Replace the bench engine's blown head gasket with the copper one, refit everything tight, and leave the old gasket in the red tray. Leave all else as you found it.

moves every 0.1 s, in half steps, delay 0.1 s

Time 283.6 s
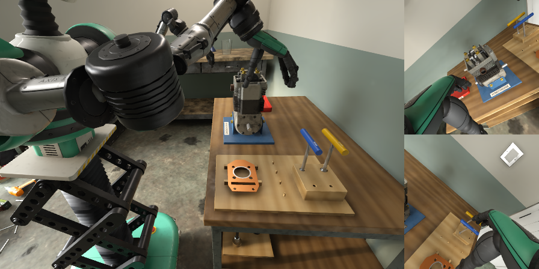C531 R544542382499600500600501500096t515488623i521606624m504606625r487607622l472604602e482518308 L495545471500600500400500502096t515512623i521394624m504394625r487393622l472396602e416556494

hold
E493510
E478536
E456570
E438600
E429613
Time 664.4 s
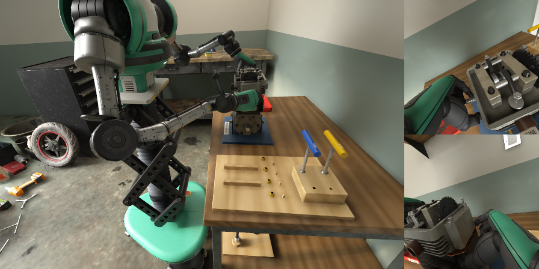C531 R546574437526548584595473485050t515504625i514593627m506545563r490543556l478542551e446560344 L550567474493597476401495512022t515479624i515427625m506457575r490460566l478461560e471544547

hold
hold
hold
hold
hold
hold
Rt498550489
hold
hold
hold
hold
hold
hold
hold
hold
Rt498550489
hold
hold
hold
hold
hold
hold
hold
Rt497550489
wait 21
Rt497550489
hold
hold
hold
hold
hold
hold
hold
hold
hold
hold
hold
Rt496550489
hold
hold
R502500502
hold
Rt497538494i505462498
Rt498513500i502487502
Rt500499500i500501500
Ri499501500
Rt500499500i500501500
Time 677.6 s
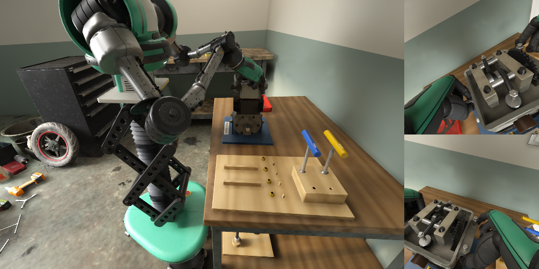C531 R546562438505589546599501487046t514506624i512589624m506545563r490543556l478542551e478552350 L550568473495597477401499516000t511454622i517449624m506455563r491459557l479459552e471545547

R502494498 L502490500
R502488498 L502486500r499499499
R502482498 L504480498r500498499
R502478498 L502476498
R502478496 L502476498t511460473
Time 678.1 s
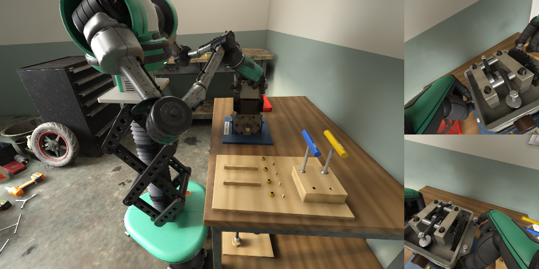C531 R546561438504589545599502487046t513505624i512589624m506545563r490543556l478542551e479552351 L551568473494597477401498516000t511454622i517448624m506455563r490457556l478458551e471544547

hold
Rt506551487i508448486
L502480498
hold
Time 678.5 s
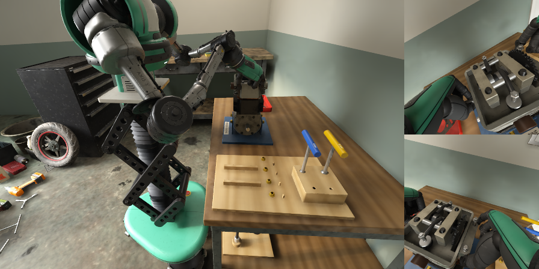C531 R545561438504589545599502486046t513505625i515589625m506545563r490543556l478542551e479552351 L550567473494597478401498516000t511454622i517448624m506455563r490457556l478458551e471544547

R502478500
R502474502 L502476498
R504472502 L502474498
R504470502 L502472498
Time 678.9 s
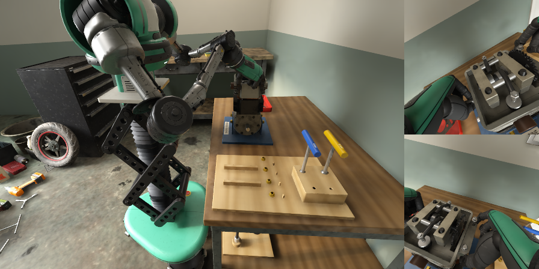C531 R545561438505589544599502485046t513505625i517589625m506545563r490543556l478542551e479552351 L550567473494597478401498516000t511454622i517448624m506455563r490457556l478458551e471544547

L502470498
R502472500 L504468498
R502474500
hold
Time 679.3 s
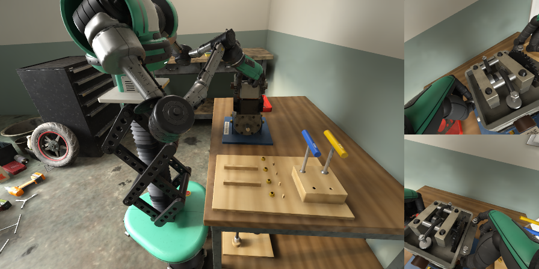C531 R546560438504590544599502486047t511505624i518589625m506545563r490543556l478542551e480552352 L550567474493597478401497516000t511454622i517448624m506455563r490457556l478458551e472544547

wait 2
R502478500 L502474496
R504482498 L502478496497498494500
R504486498504496498500 L502480496
R504488498 L502484496
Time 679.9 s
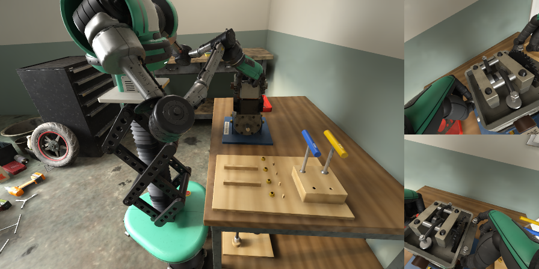C531 R546560438504589545599502486047t511505624i518589625m506545563r490543556l478542551e480552352 L550567473494597478401497515000t511454622i517448624m506455563r490457556l478458551e471544547

R504490498502496498500 L502486496500500498500
L502486496
L502486496
hold
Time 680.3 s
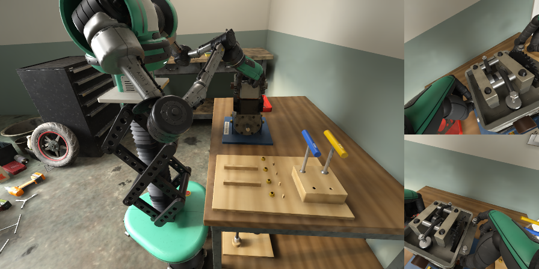C531 R546560438504589545599502487047t512505624i519589625m506545563r490543556l478542551e479552351 L550567473495597478401498514000t510453622i517448624m506455563r490457556l478458551e471544547

hold
R504492498 L501490494
R504494498502496498500 L501492494
R504496498 L499494494
R504498498
R504498498 L501496494
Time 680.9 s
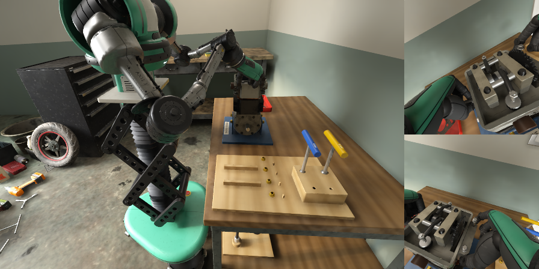C531 R546561438504589546599502487047t513505625i519589625m506545563r490543556l478542551e479552351 L550568473495597477401499514000t510453622i517448624m506455563r490457556l478458551e471545547

R504498498500498498500
hold
hold
Rt503551487 L501494494500500500500
R504498498 L499494494
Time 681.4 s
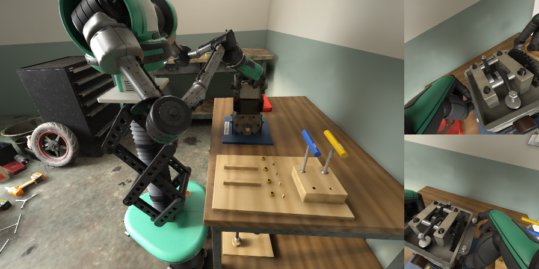C531 R546561438504589545599502487047t514505625i519589625m506545563r490543556l478542551e479552351 L550568473496597477401499514000t510453622i517448624m506455563r490457556l478458551e471545547

R504500498500496498500 L499496494
R504502498 L499498494498500500500
R504504498 L501500494
R504506498 L501502494
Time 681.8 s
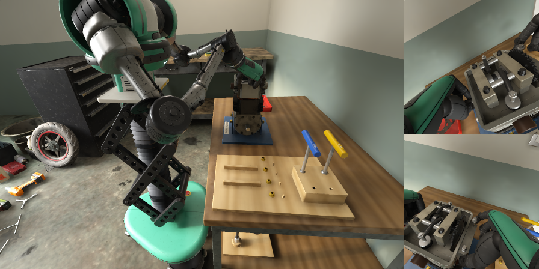C531 R546561438504589545599501488047t514505625i519589625m506545563r490543556l478542551e478552350 L550568473496597477401499513000t510453622i517448624m506455563r490457556l478458551e471545547

R504508498 L501502494
R504508500500498500500 L499504494t512462474
R504508500
hold
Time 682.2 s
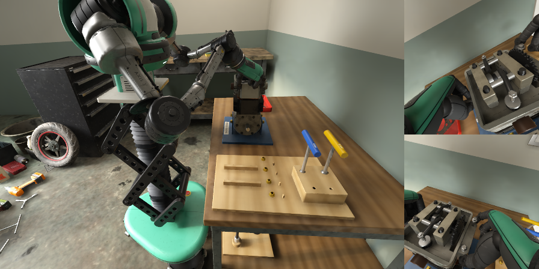C531 R546561438504589546599501488047t515505625i519589625m506545563r490543556l478542551e478552350 L550569473496597477401499513000t509452621i517448624m506455563r490457556l478458551e470545547

hold
Rt500527497i499472497 L502502496t506479490i504522489
R504506498t500499500i500499500 L502500496t500501500i500501500
R502506498i500501500 L502498498i500499500
R500504498t500500501i501502500 Lt501501500i500499500
R498500498t499500500i501503500 L500496502t501501499i500498499
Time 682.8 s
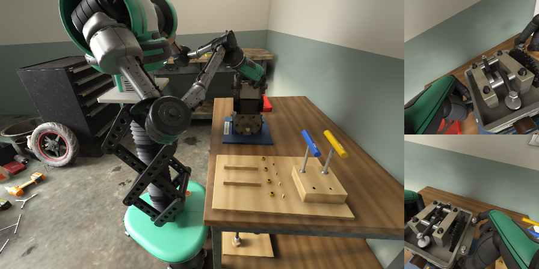C531 R546561438504589546599501489051t515501624i519589625m506545563r490543556l478542551e478552350 L550569473496597476401499513000t508454622i517447625m506455563r490457556l478458551e470545547

R498496498i501503500 Lt501501499i500498499
Rt500494499i499507500m500499504r500498504l501498502 L498496502t503511501i499490500m500502503r500502504l500501503
Rt501491499i497509500m500498507r500499504l500499503 Lt504518502i498484501m500501504r500501504
Rt500494500i496506501m500499508r500498507l500498506 Lt504520502i498482501m500501507r500502507l501502506
